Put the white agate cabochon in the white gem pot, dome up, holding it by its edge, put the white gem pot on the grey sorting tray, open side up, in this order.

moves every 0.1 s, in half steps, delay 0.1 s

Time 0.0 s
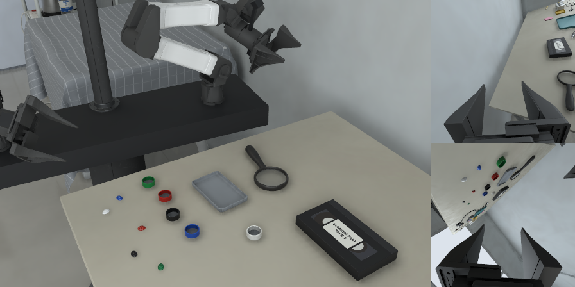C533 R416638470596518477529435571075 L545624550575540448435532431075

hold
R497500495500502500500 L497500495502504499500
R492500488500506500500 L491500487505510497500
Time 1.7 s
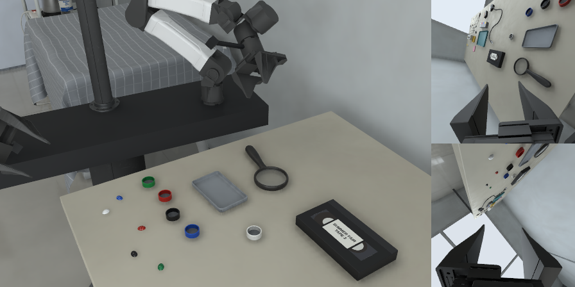C533 R403638455586517453546435561075 L518634514526554420450579537062

L450514440513554464500
L448518441512554465496
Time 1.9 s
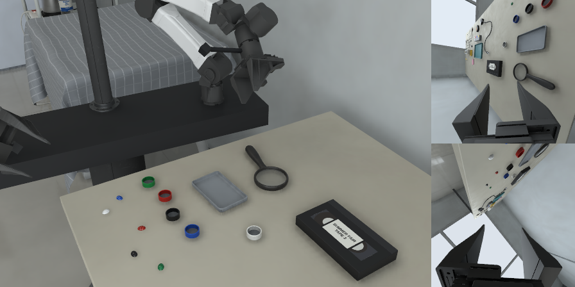C533 R404638455586517453546435561075 L513635508518556419468581549057

L448518441509554464500
L446520442509556464495
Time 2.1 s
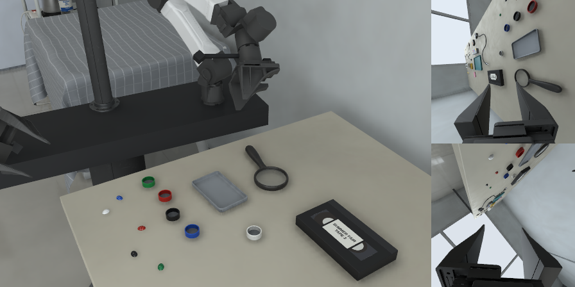C533 R404638455586517453546435561075 L508637502510557419487582556053

L444520443507554465500
L444520443504554464496
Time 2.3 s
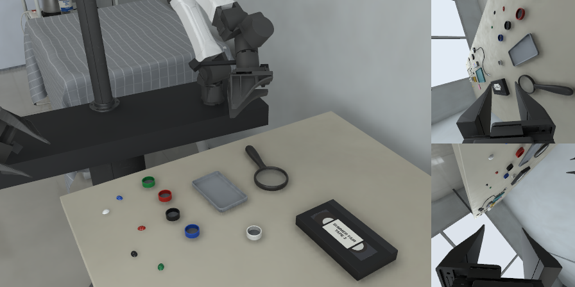C533 R404638455586517453546435561075 L503639497502559419507580559048

L440522443502554463500
L437522442502556463495
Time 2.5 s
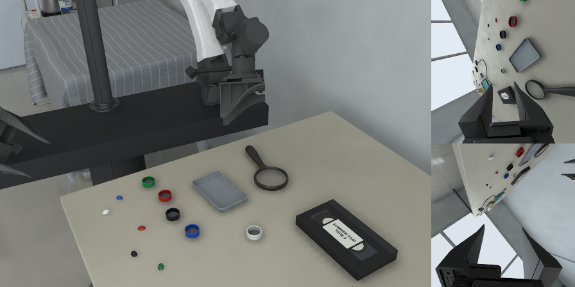C533 R404638455586517453546435561075 L498641491495560420527578557044

L434522444500556464500
L433522446498554465496
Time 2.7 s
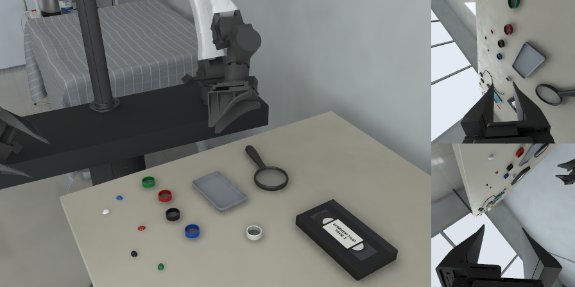C533 R404638455586517453546435561075 L492643485487562422547573550039

L430524450496554466500
L428522451494554465495
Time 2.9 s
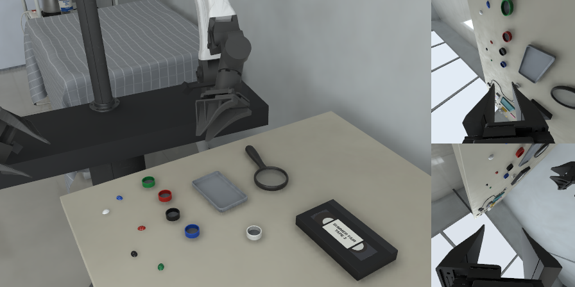C533 R404638455586517453546435561075 L485646480480563425563567539035

L425520453492554466500
L421520455490556467496
